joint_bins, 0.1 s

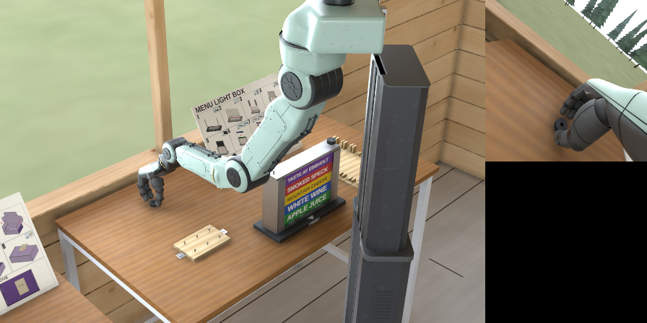R joints 48 26 57 2 -46 -3, 548 -480 31, 0 1 -100, 70 -71 -1, 35, tips 20 29 149, 31 82 150, 8 83 150, -13 49 80. Torso joints 822. Base. Camera 194 1439 1344, 2 -85 -52, -100 -2 -1

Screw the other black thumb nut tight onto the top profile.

128 128 126 127 131 129 54 128 129 128 128 126 128 128 127 128 128 128 128 128 128 128 128
